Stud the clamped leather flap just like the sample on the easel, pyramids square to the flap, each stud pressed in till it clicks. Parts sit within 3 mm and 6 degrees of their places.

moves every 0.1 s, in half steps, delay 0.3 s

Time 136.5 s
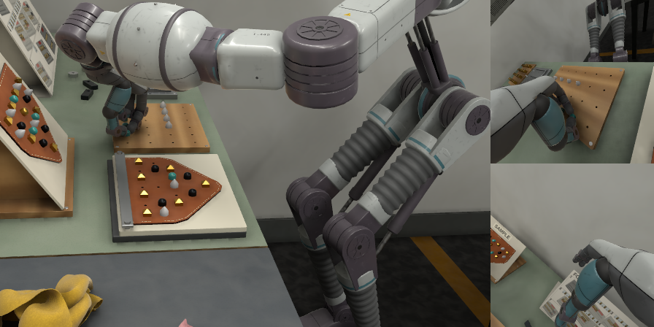C525 R400541629500600500409500459119t521486652i530630654m506630655e438562724 L447643580498600495460495408000t524457633i528430635m509446588e532577512

L520450423t501492497m500499497
L527468399
L529486384501498497500t501491496i501508496m500499497e558484463
L531498384e555486468
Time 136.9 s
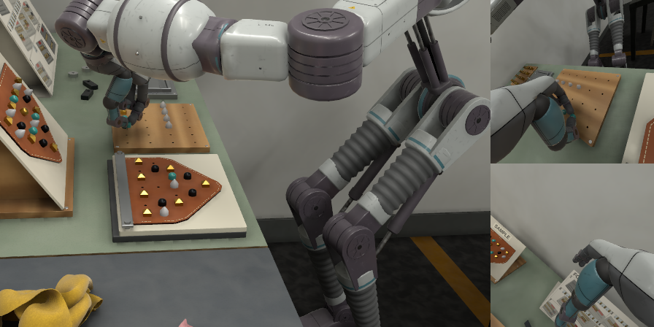C525 R399541629500600500409500459119t521486652i530630654m506630655e438562724 L448636576497600495460494408000t524457633i528430636m509446584e535572509

L531502384e552486471
L531502384e551488474
L531500384m500500499e545488478
L530500386e542490481
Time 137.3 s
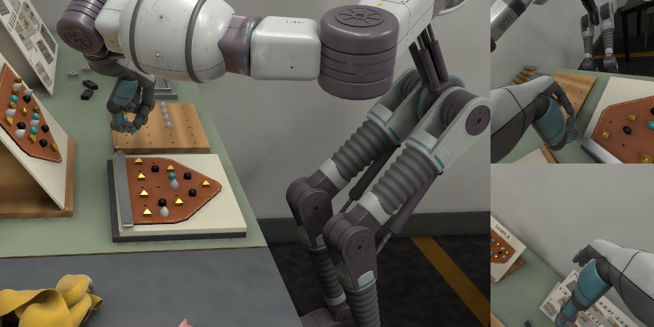C525 R400541629500600500409500459119t521486652i530630654m506630655e438562724 L453631558498600496461495408000t524457634i527430636m509445581e545569502

L526504396e535492485
L523510411e526496490
L515516441
L507518469
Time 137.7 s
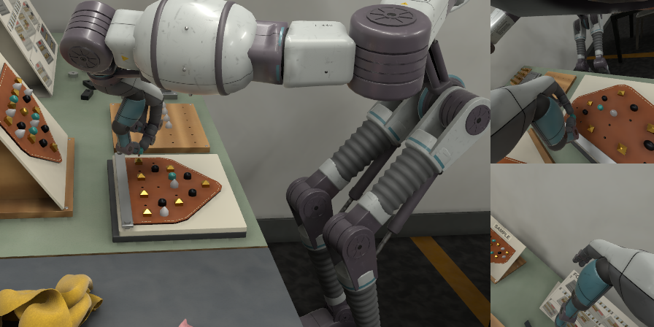C525 R400540629500600500409500459119t521486652i530630654m506630655e438562724 L460631532498600496461496408000t523457634i527430636m509445579e555567498

L501516491
L499508498
L500504500498500501500
L500502500
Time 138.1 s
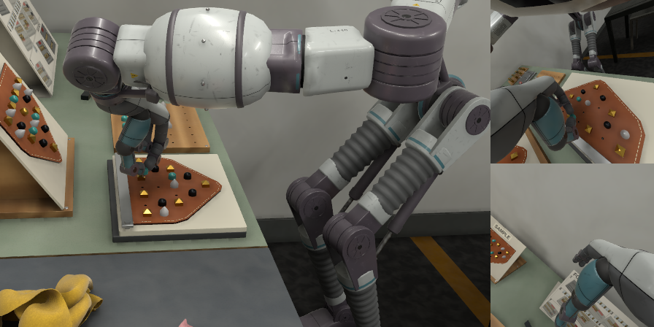C525 R400540629500600500409500459119t521486652i530630654m506630655e438562724 L464634519499600496461496408000t523457634i527430636m509445579e559567496

hold
hold
hold
L498508501
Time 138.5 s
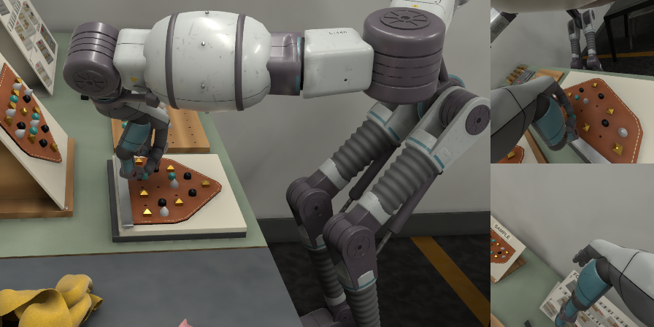C525 R400541629500600500409500459119t521486652i530630654m506630655e438562724 L464636518498600495461495408000t523457634i527430636m509445579e559568496

L497514499
L497516499
L498512501
L499510503
L500508500
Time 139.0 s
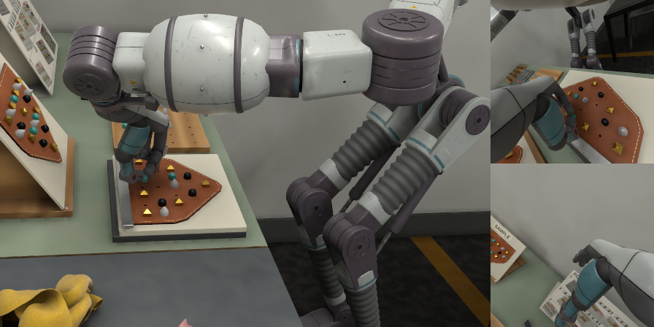C525 R400541629500600500409500459119t521486652i530630654m506630655e438562724 L464637518498600495461495408000t523457634i527430636m509445579e559568497

hold
L500502500
hold
hold
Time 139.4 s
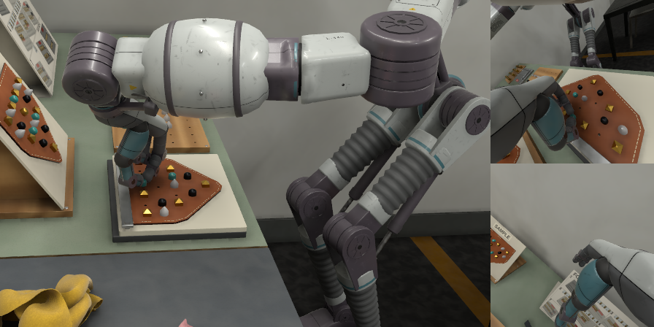C525 R400541629500600500409500459119t521486652i530630654m506630655e438562724 L464639518498600495461495408000t523457634i527430636m509445579e558569497

hold
L500508500
L500514500
L500518500
L500522500
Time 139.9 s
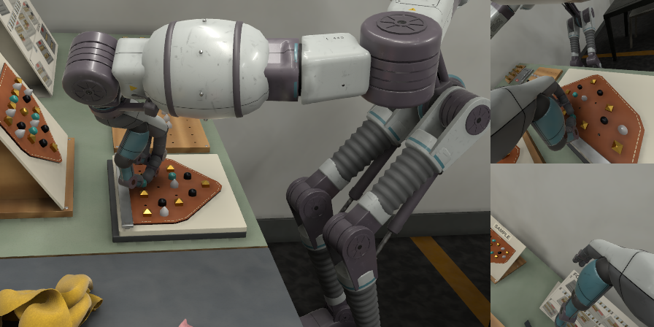C525 R400541629500600500409500459119t521486652i530630654m506630655e438562724 L464639518498600495461495408000t523457634i527430636m509445579e558570497

Lt502491496
hold
hold
L499506498t501495499i501504499
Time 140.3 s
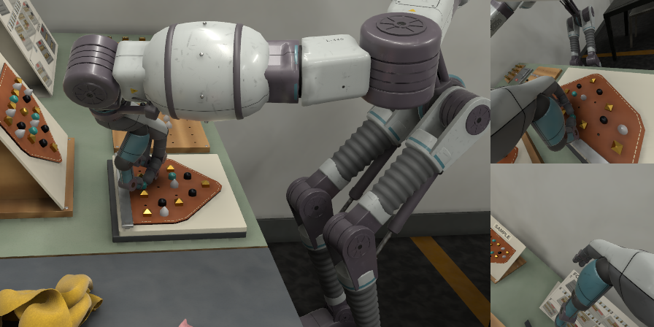C525 R400540629500600500409500459119t521486652i530630654m506630655e438562724 L464640519498600495461495408000t523458633i527430635m509445579e558570497

L499496498t500500501i500501500e501490497
L499484498t500501500i500499500
L501472504
L503462529t500502499i500499499
L504458560t500504500i499493500m500501506
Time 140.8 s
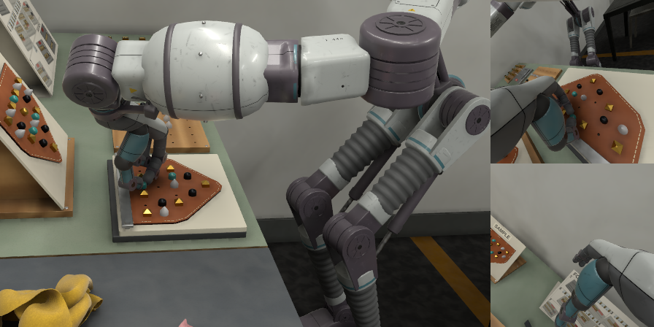C525 R400541629500600500409500459119t521486652i530630654m506630655e438562724 L464640519498600495461495408000t524458634i528430635m509445579e558570497

L502468589i499493500m500502509
L504482608m500502509e494498502
L506496620t501500500m500500507e487500504
L506498620i500499500m500499505
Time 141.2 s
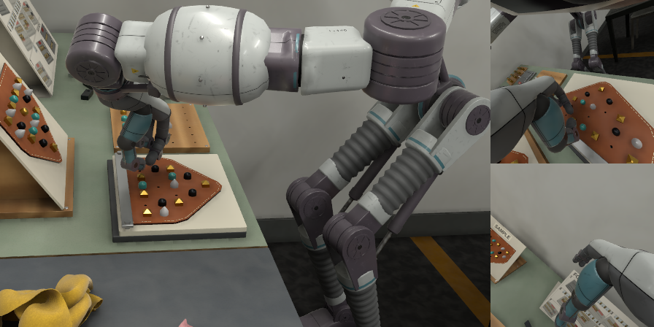C525 R400540629500600500409500459119t521486652i530630654m506630655e438562724 L464633526498600495461494408005t524461633i527426635m509445582e559568496

L506500622
L506500622
L508502621m500500501e469510516
L506502620e465506517
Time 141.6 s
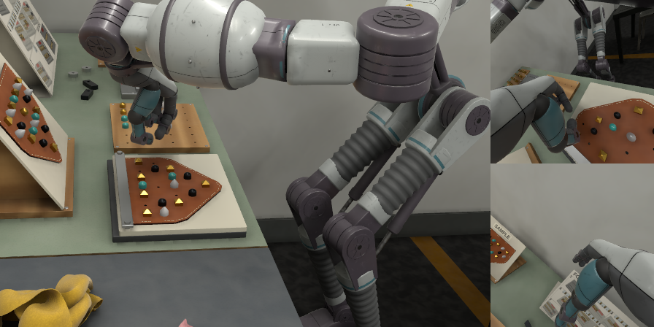C525 R400541629500600500409500459119t521486652i530630654m506630655e438562724 L465631546498600494461494408007t524462633i527423635m509446591e557568497

L506500620e458510521
L506504620e455516524
L506512607e458518526
L504522589e464520526
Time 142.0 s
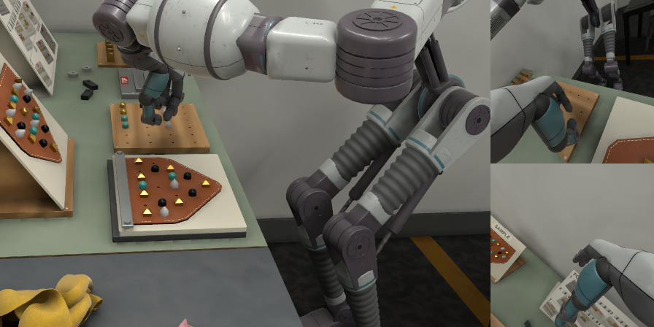C525 R400540629500600500409500459119t521486652i530630654m506630655e438562724 L466631570498600494461494408007t524461633i527422635m509446593e550570500

L502528554
L501528525
L500520506
L500510500
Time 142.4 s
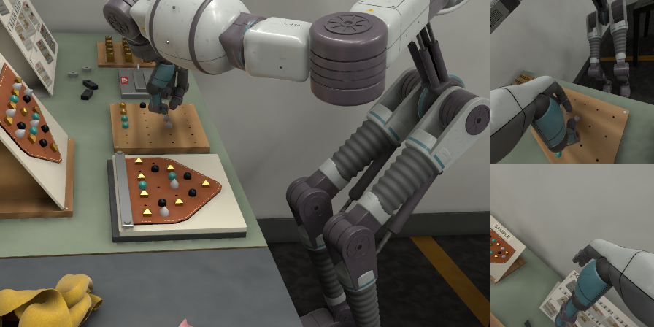C525 R400540629500600500409500459119t521486652i530630654m506630655e438562724 L467634593498600495461494408007t524461633i527422635m509446593e542573505

L500504500
hold
L500502500
hold
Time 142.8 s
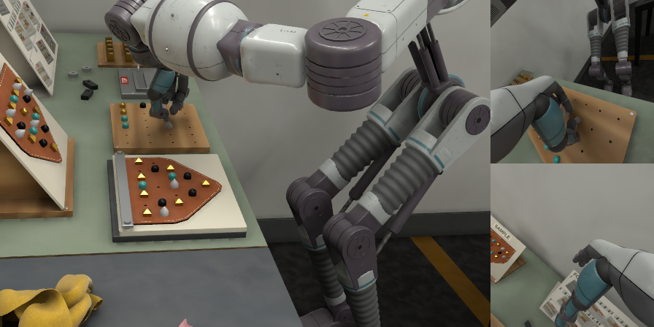C525 R400541629500600500409500459119t521486652i530630654m506630655e438562724 L467638595498600495461495408007t524461633i527422635m509446593e540576507

hold
L502510499
L504520499
L504526499
L499522498t500498500i500501500
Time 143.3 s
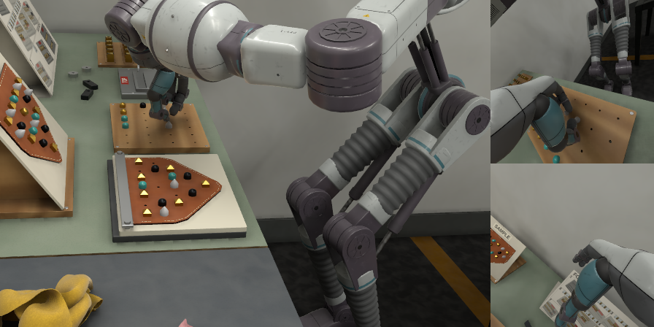C525 R400541629500600500409500459119t521486652i530630654m506630655e438562724 L467638595498600495461495408007t524461633i527422635m509446593e541576507

L500514500t500495500i500504500
L500508500
L500504500i500504500
Lt500502500i501504500
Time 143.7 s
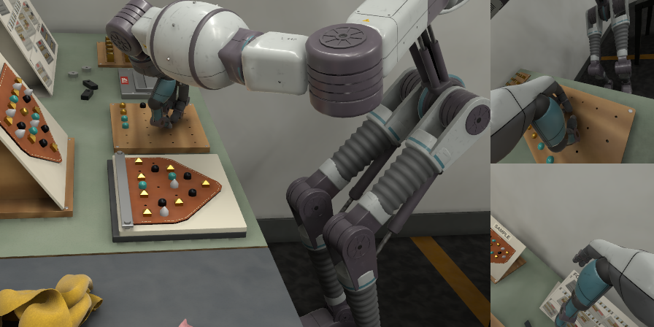C525 R400541629500600500409500459119t521486652i530630654m506630655e438562724 L468642595498600495461495408007t524461633i527422635m509446593e541578507

Li501504500
Li501504500
Li500504500
Li500504500
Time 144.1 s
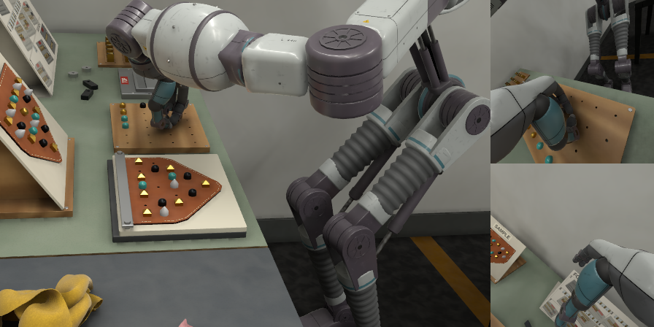C525 R400541629500600500409500459119t521486652i530630654m506630655e438562724 L468643595498600495461495408001t524458633i527428635m509446593e541579507

Lt500497500i500501500
L500494500t500495498i500502498m500500498
L500486500m500500496
L499470490t500495498i500503498e503480491
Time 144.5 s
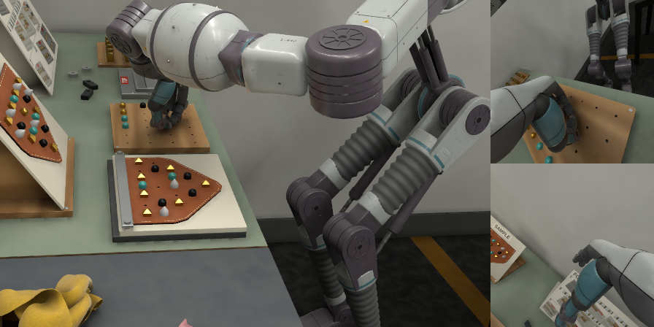C525 R400541629500600500409500459119t521486652i530630654m506630655e438562724 L468643595498600495461495408002t524460633i527432636m509446593e541579507

L501452475t501495498i501504498m500500496e510470484
L499446448t501494498i501505498m500500496e523466478
L500456420m500500496e536472474
L499476396e546476471
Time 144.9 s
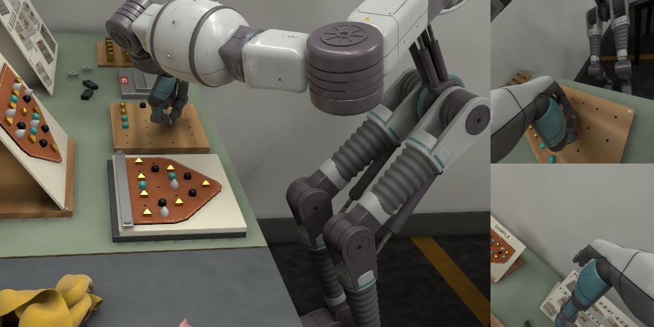C525 R400541629500600500409500459119t521486652i530630654m506630655e438562724 L468641594498600495461495408000t524459633i527431635m509446589e541577507

L499492389t501493497i501507497m500500497
L498498385
L499500387t501491497i501508496m500500497
L499500387m500499497e535486483
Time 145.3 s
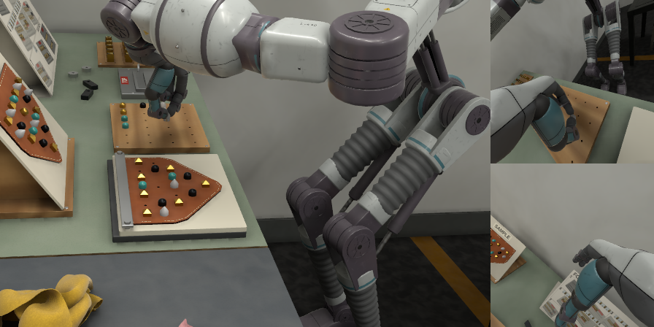C525 R400541629500600500409500459119t521486652i530630654m506630655e438562724 L468632577498600496461495408000t524458633i527431635m509446585e548571502

L499500389e529482485
L499500387e527484487
L499502387m500499498e522490491
L498500385e519490492
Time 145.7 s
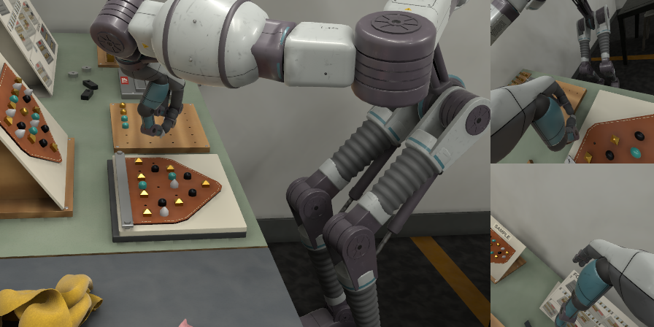C525 R400541629500600500409500459119t521486652i530630654m506630655e438562724 L467632557498600496461496408000t524458634i527431636m509445582e556570498

L499500387e513490494
L497500388e507490496
L497500388e501488497
L499504394
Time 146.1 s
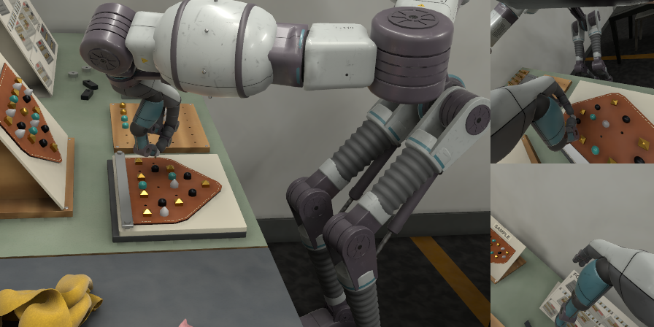C525 R400540629500600500409500459119t521486652i530630654m506630655e438562724 L467632535498600496461496408000t524458634i527431636m509444579e561567495

L498508406
L500514431
L498518461
L500516485
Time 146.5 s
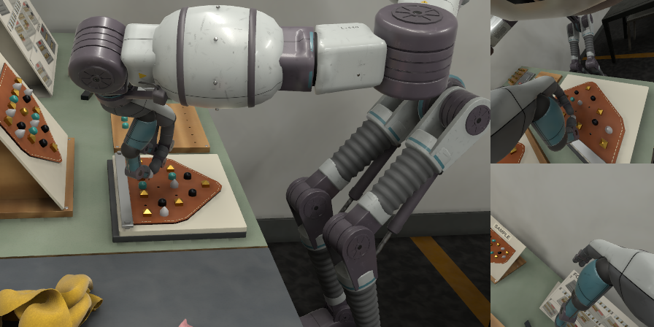C525 R400541629500600500409500459119t521486652i530630654m506630655e438562724 L467632510498600497461496408000t524458634i527431636m509444579e562565495

L499512498
L498506501
hold
L500502500
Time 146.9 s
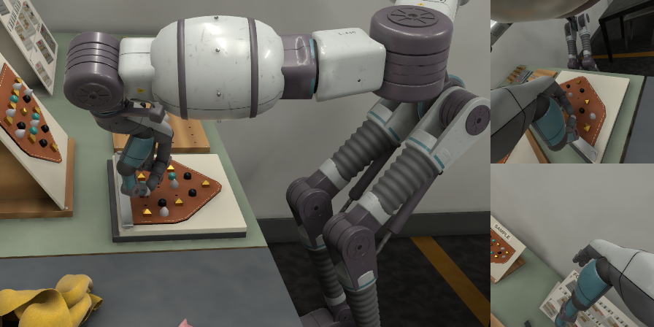C525 R400541629500600500409500459119t521486652i530630654m506630655e438562724 L467635503498600496461496408000t524458634i527431636m509444579e561567495

hold
hold
hold
L500506500
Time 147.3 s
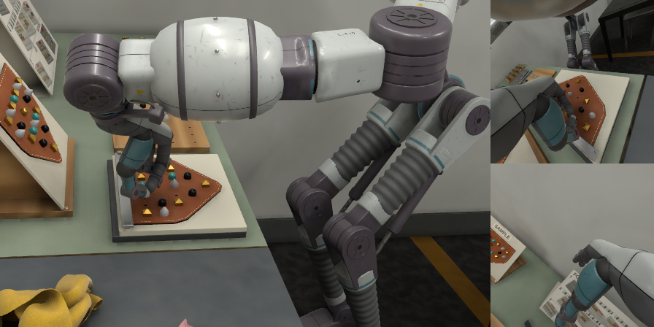C525 R400541629500600500409500459119t521486652i530630654m506630655e438562724 L467636503498600495461495408000t524458634i527431636m509444579e561567495

L501514502
L501516502
L498512501
L498508501
L500508500
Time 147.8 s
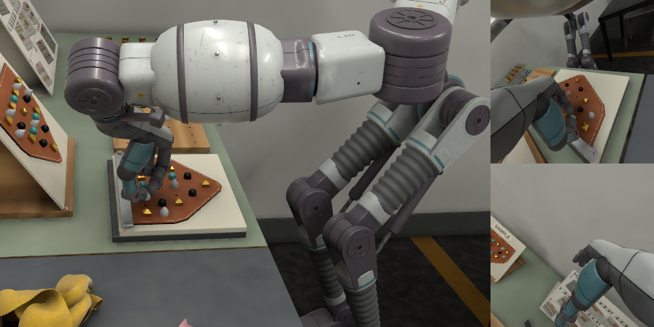C525 R400541629500600500409500459119t521486652i530630654m506630655e438562724 L467637503499600495461495408000t524458634i527431636m509444579e561568496

hold
hold
hold
L500506500
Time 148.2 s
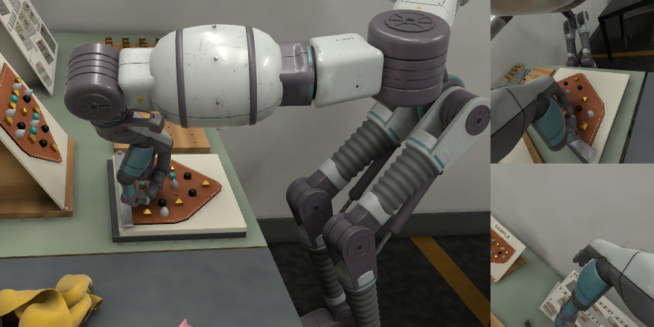C525 R400541629500600500409500459119t521486652i530630654m506630655e438562724 L467639503498600495461495408000t524458634i527431636m509444579e561568496

L500514500
L500520500
L500522500e496502501
L500522500
hold
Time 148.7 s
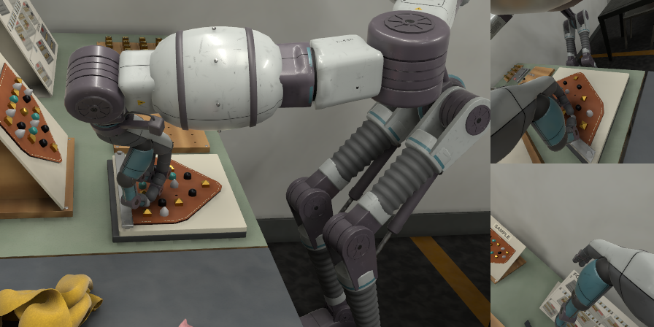C525 R400540629500600500409500459119t521486652i530630654m506630655e438562724 L467640503498600495461495408000t524458634i527431636m509444579e561569496

hold
L499506498t501495498i501504499
L499496498t500500501i500501500
L500484500t500501500i500499500
L501472504
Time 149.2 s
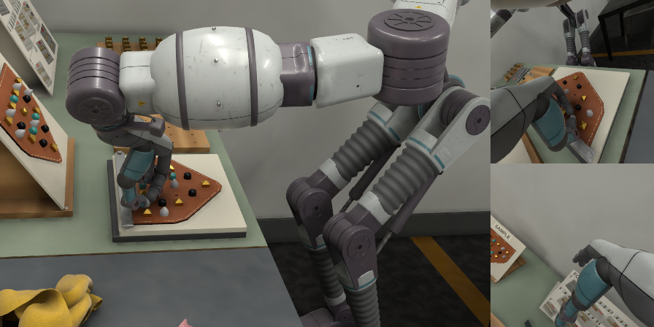C525 R400540629500600500409500459119t521486652i530630654m506630655e438562724 L467640503498600495461495408001t524459634i527431635m509444579e560568496

L501460529t500502500i500498500
L500458561t500504499i499493500m500501506
L497468593i499492500m500502509e505488496
L498484609t500502499m500502509e504494499
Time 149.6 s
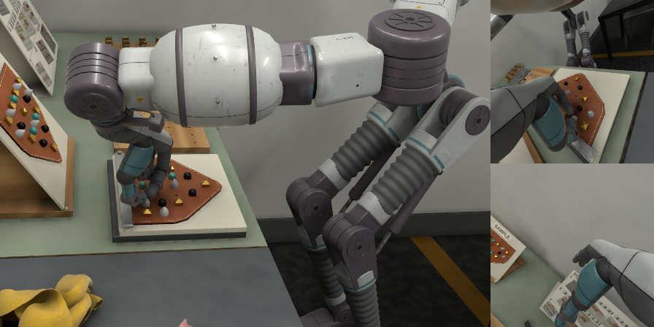C525 R399541629500600500409500459119t521486652i530630654m506630655e438562724 L467639503498600495461495408001t524459634i527431635m509444579e561568495

L499496620m500500507e497506503
L500500621t501499500m500500505e491510505
L498502622m500500504e483510507
L498500622e478510509
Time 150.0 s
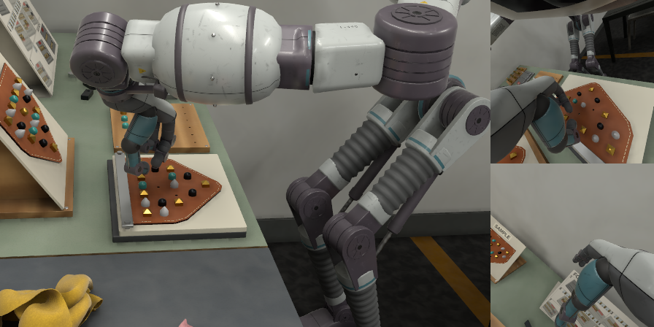C525 R400541629500600500409500459119t521486652i530630654m506630655e438562724 L467631519498600494461494408008t524463633i526423635m509446587e562566495

L499500624e473512513
L500502623e469512514
L498502622e464514518
L498502622e458516521
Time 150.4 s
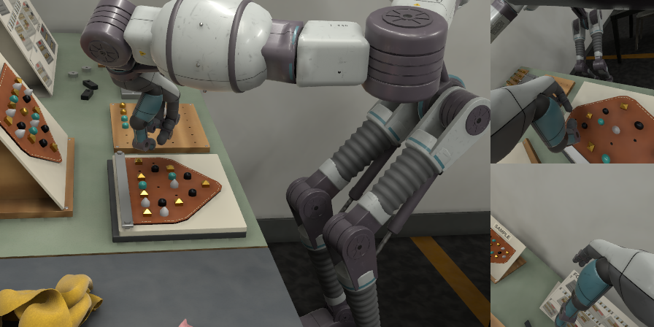C525 R400541629500600500409500459119t521486652i530630654m506630655e438562724 L466631540498600494461494408008t524462633i526422635m509446592e559567496

L498500622e453516525
L500502621e453514525
L498502622e448512529
L497502620
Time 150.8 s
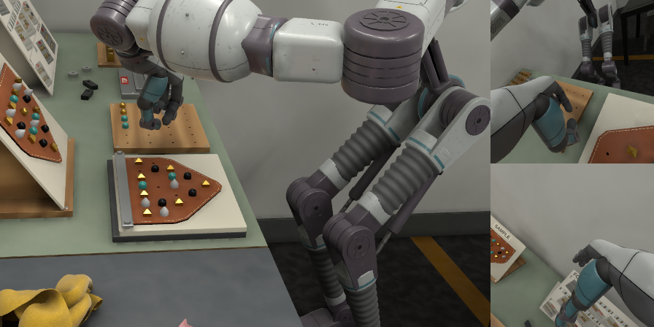C525 R400541629500600500409500459119t521486652i530630654m506630655e438562724 L466631564498600494461494408007t525462633i526422635m509446592e551570500

L498510609
L499522590
L501528556
L500528527e490512509
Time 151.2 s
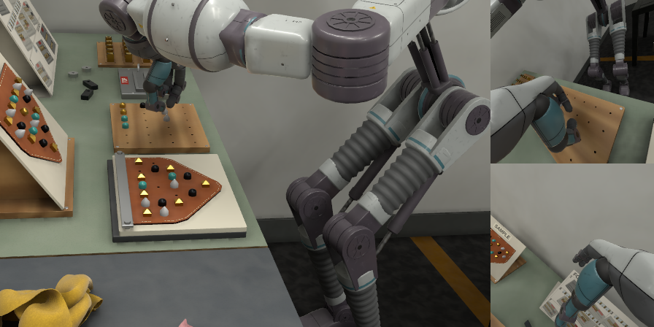C525 R400540629500600500409500459119t521486652i530630654m506630655e438562724 L466631592498600494461494408007t525462633i526422635m509446592e540572506

L500520506
hold
L499504498501500502500
hold
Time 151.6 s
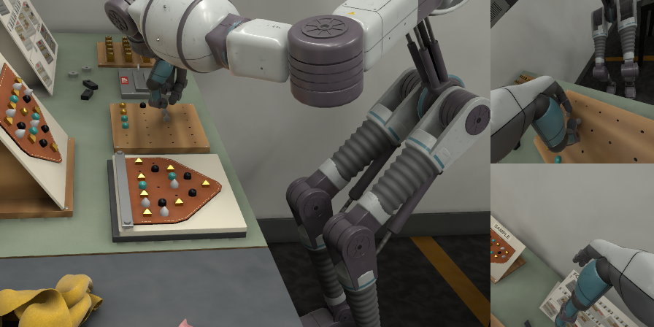C525 R399541629500600500409500459119t521486652i530630654m506630655e438562724 L466636605498600495461494408007t525462633i526422635m509446592e534576511

L500502500
hold
hold
L501512497
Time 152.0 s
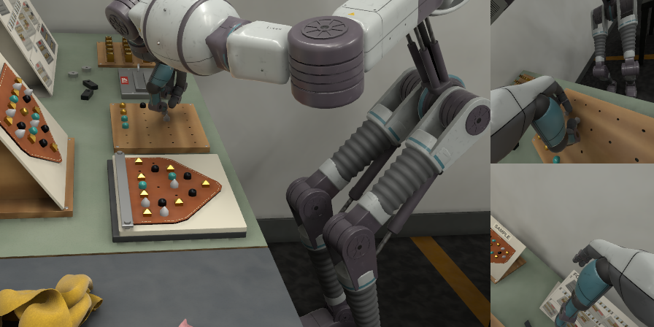C525 R400541629500600500409500459119t521486652i530630654m506630655e438562724 L465638605497600495461494408007t525462633i526422635m509446592e534577511

L501522497
L501526497
L500520500t500499500i500501500
L500516500t499496500i500504500
L500510500
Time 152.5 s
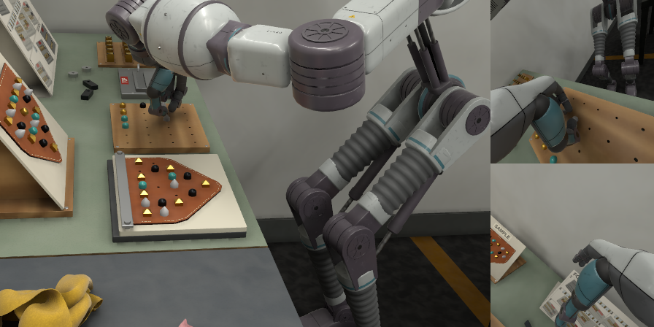C525 R400541629500600500409500459119t521486652i530630654m506630655e438562724 L465640604497600495461494408007t525462633i526422635m509446592e535578511

L500504500t500496500i501504500
L500502500t500497500i500504500
Lt500502500i500504500
Li500504500
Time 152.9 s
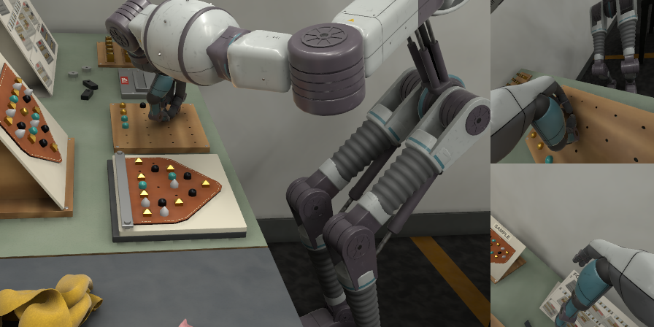C525 R400541629500600500409500459119t521486652i530630654m506630655e438562724 L465643604497600495461495408002t524458633i527425635m509446592e535579511

Li500505500
Lt500497499i500501499
Lt501495499i501501499m500500497
L500496500t501494499i501502499m500500496
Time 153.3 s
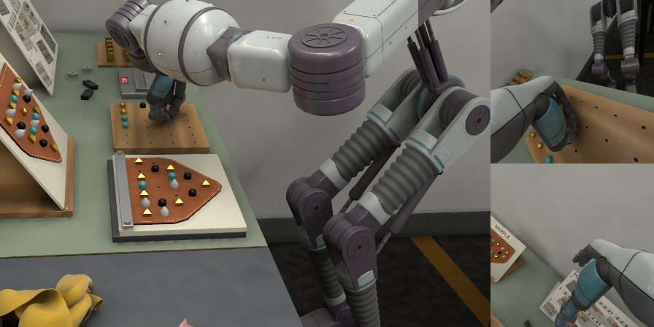C525 R400541629500600500409500459119t521486652i530630654m506630655e438562724 L465643604497600495461495408001t524459633i527430635m509446592e535580511

L500484500
L500468492i500504498m500500496
L498450473t500495498i500505497e508470485
L496448447i501506497m500500496e520464477
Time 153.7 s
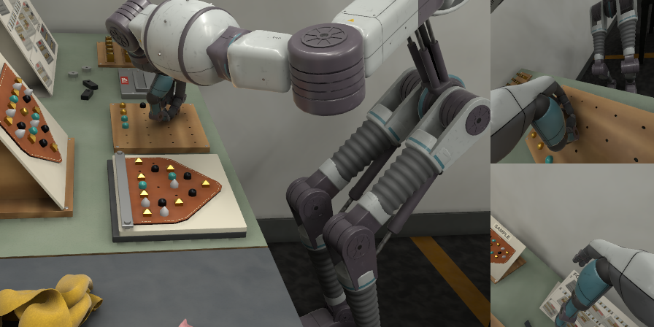C525 R400541629500600500409500459119t521486652i530630654m506630655e438562724 L465643604497600495461494408000t524458633i528430635m509446590e535579511

L493456416t500494497m500500497e533468471
L493476395t501493497i501507497m500500496e543480470
L492490387m500500496e544486472
L490498386i501507496e539490477
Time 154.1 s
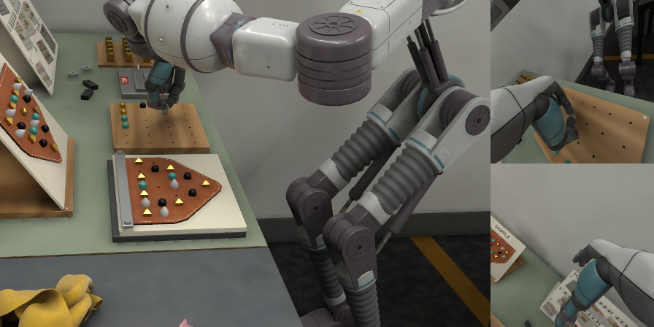C525 R400540629500600500409500459119t521486652i530630654m506630655e438562724 L465634597497600495461494408000t524457633i527430635m509446585e537575508

L490500386t502492497i502508496m500499497e537486478
L490500388e532486482
L492500387e527488485
L492500385t501492496m500499499e524492488
